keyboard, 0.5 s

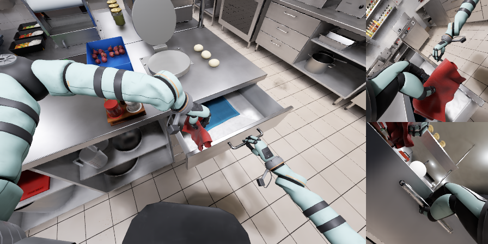R 263 554 278, -34 62 71, -26 -78 56, 0, tips 13 34 102, 18 41 105, 4 37 102. L 47 401 259, 1 100 0, -96 1 -29, 2, tips 14 -31 103, 18 -46 105, 3 -46 104. Base. Head 6 46. Camera 1322, -1 82 57, 100 2 0

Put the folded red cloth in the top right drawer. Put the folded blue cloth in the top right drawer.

R> d7 s15 L> x2
